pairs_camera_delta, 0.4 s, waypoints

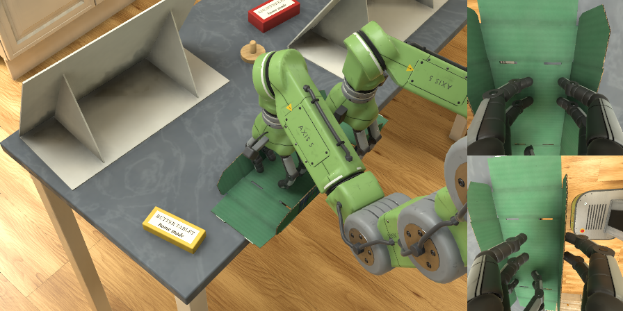R 207 -29 1248, -6 56 83, 74 58 -34, 58, tips 19 -36 146, 18 38 147, -18 38 147, -18 -36 146. L 84 26 1248, 3 62 78, -74 -51 44, 39, tips 19 27 147, 18 -27 147, -18 -28 147, -18 28 146. Base. Camera 1008, -3 -63 -78

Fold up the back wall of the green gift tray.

R: position x=-18 y=-11 z=+13 rotation rx=-0.4 ry=+0.4 rz=-0.2 grip=-16 thumb thumb_x=+0 thumb_y=-1 thumb_z=+1 index index_x=+0 index_y=-5 index_z=+0 middle middle_x=+0 middle_y=-6 middle_z=-1 ring ring_x=+0 ring_y=+0 ring_z=+0 | L: position x=+1 y=+8 z=+7 rotation rx=+0.0 ry=-0.2 rz=+0.0 grip=+4 thumb thumb_x=-1 thumb_y=+1 thumb_z=+0 index index_x=+0 index_y=-3 index_z=+2 middle middle_x=+0 middle_y=-1 middle_z=+1 ring ring_x=+0 ring_y=+3 ring_z=+1 | base forward=+0 left=+0 turn_left=+0.0
